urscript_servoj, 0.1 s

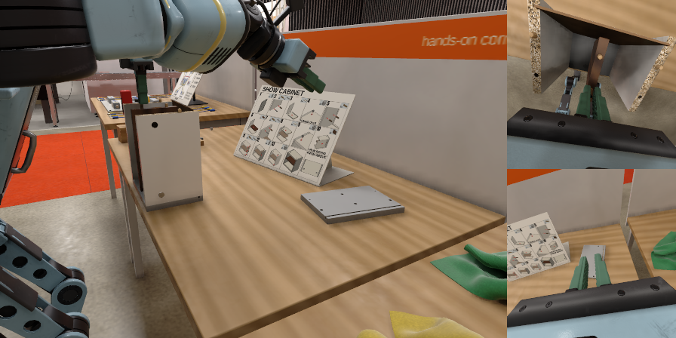R joints 111 78 -82 116 52 -47 47, 594 -392 1083, 86 8 -50, 9 -100 0, 14. L joints 132 12 -93 115 106 -84 101, 340 -15 1027, 0 -1 -100, 0 -100 1, 6. Torso joints 429. Base. Camera 182 -904 1139, 45 83 -33, 88 -48 1
servoj([1.9360, 1.3646, -1.4317, 2.0216, 0.9040, -0.8126, 0.8253]) # right
rq_move(223) # right
servoj([2.2954, 0.2084, -1.6180, 2.0062, 1.8463, -1.4578, 1.7710]) # left
rq_move(240) # left
set_torso([0.429])
set_base([0.000, 0.000, 0.0000])

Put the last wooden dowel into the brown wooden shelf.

servoj([2.2842, 0.2071, -1.6298, 2.0124, 1.8333, -1.4490, 1.7757]) # left
rq_move(255) # left
set_base([0.000, 0.000, -0.0001])
